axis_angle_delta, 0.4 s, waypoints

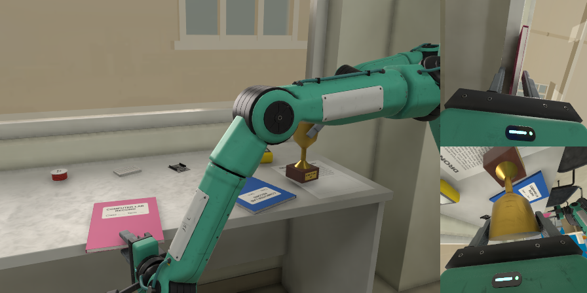R 422 339 930, 7 67 -74, -99 10 -1, 87. L 239 908 750, 95 31 -1, 1 1 100, 35. Camera -514 945 1198, 90 -32 -29, -33 -94 0

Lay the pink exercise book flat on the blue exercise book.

right position: 0.0 0.0 0.1; gripper: 7.7
left position: 0.0 0.1 0.0; rotation: 0.01 0.94 0.33 0.1; gripper: 0.0
